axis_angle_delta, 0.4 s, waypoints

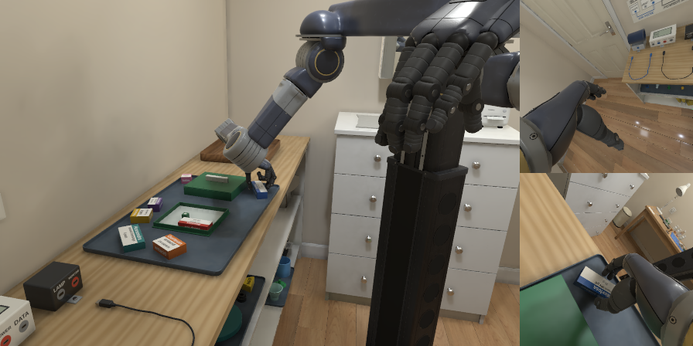R 94 -515 35, 0 0 -100, -96 28 0, 46, tips 15 15 125, 23 77 126, 7 76 126, -10 40 66, -22 39 59. L 383 389 460, 0 0 -100, -100 0 0, 96, tips 15 12 123, 21 -106 124, 4 -106 125, -13 -107 122, -28 -104 102. Base. Camera 701 631 542, -44 -83 -33, -88 47 0

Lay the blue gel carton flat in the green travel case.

right position: 0.0 0.0 -0.4; rotation: -0.70 0.71 0.05 0.6; gripper: 2.0; thumb: 0.0 0.7 0.0; index: 0.0 -1.1 0.0; middle: 0.0 -1.0 0.0; ring: 0.0 0.0 0.0; little: 0.0 0.0 0.0
left position: 0.0 0.0 0.0
base: 0.0 0.0 0.0
